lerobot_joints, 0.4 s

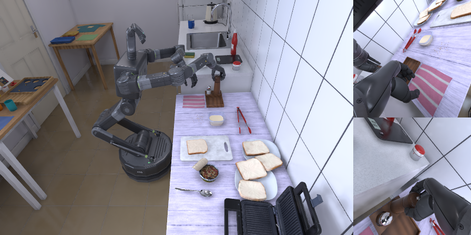R joints 106 -3 -92 52 79 -59 30, 652 120 154, 0 0 -100, 87 50 0, 38, tips 15 20 124, 21 73 125, 3 73 125, -12 66 122, -27 69 110. L joints 93 35 -75 126 59 -86 63, 441 40 144, 1 1 -100, -90 43 0, 35, tips 15 -22 124, 21 -71 126, 4 -72 125, -12 -72 122, -27 -74 109. Torso joints 188. Base. Camera 554 -1349 953, -13 77 -62, 99 11 -7
{"right_j1.pos": 105.5, "right_j2.pos": -3.4, "right_j3.pos": -91.6, "right_j4.pos": 52.2, "right_j5.pos": 78.6, "right_j6.pos": -59.4, "right_j7.pos": 30.1, "right_grip.pos": 39, "right_thumb_x.pos": 15.3, "right_thumb_y.pos": 20.2, "right_thumb_z.pos": 124.3, "right_index_x.pos": 21.0, "right_index_y.pos": 72.7, "right_index_z.pos": 125.5, "right_middle_x.pos": 3.4, "right_middle_y.pos": 73.3, "right_middle_z.pos": 125.4, "right_ring_x.pos": -12.3, "right_ring_y.pos": 66.1, "right_ring_z.pos": 121.7, "right_little_x.pos": -27.5, "right_little_y.pos": 69.1, "right_little_z.pos": 109.6, "left_j1.pos": 93.3, "left_j2.pos": 34.6, "left_j3.pos": -75.4, "left_j4.pos": 125.8, "left_j5.pos": 59.2, "left_j6.pos": -85.6, "left_j7.pos": 62.8, "left_grip.pos": 36, "left_thumb_x.pos": 15.3, "left_thumb_y.pos": -21.7, "left_thumb_z.pos": 124.4, "left_index_x.pos": 20.6, "left_index_y.pos": -71.3, "left_index_z.pos": 125.9, "left_middle_x.pos": 3.8, "left_middle_y.pos": -71.7, "left_middle_z.pos": 125.5, "left_ring_x.pos": -12.4, "left_ring_y.pos": -72.1, "left_ring_z.pos": 121.7, "left_little_x.pos": -27.3, "left_little_y.pos": -74.3, "left_little_z.pos": 109.3, "t1.pos": 187.7, "forward.pos": 0.0, "left.pos": 0.0, "turn_left.pos": 0.0}

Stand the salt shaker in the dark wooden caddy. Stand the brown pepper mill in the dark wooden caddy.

{"right_j1.pos": 104.6, "right_j2.pos": -3.2, "right_j3.pos": -92.0, "right_j4.pos": 52.6, "right_j5.pos": 77.8, "right_j6.pos": -58.7, "right_j7.pos": 30.6, "right_grip.pos": 24, "right_thumb_x.pos": 17.0, "right_thumb_y.pos": 52.3, "right_thumb_z.pos": 114.3, "right_index_x.pos": 20.2, "right_index_y.pos": 53.0, "right_index_z.pos": 120.4, "right_middle_x.pos": 4.5, "right_middle_y.pos": 60.3, "right_middle_z.pos": 121.3, "right_ring_x.pos": -12.3, "right_ring_y.pos": 66.6, "right_ring_z.pos": 121.7, "right_little_x.pos": -27.4, "right_little_y.pos": 68.9, "right_little_z.pos": 109.6, "left_j1.pos": 93.3, "left_j2.pos": 34.6, "left_j3.pos": -75.4, "left_j4.pos": 125.8, "left_j5.pos": 59.2, "left_j6.pos": -85.6, "left_j7.pos": 62.8, "left_grip.pos": 37, "left_thumb_x.pos": 15.3, "left_thumb_y.pos": -21.8, "left_thumb_z.pos": 124.4, "left_index_x.pos": 20.7, "left_index_y.pos": -71.6, "left_index_z.pos": 125.9, "left_middle_x.pos": 3.8, "left_middle_y.pos": -71.7, "left_middle_z.pos": 125.5, "left_ring_x.pos": -12.4, "left_ring_y.pos": -71.6, "left_ring_z.pos": 121.7, "left_little_x.pos": -27.1, "left_little_y.pos": -74.3, "left_little_z.pos": 109.3, "t1.pos": 187.8, "forward.pos": 0.0, "left.pos": 0.1, "turn_left.pos": 0.0}
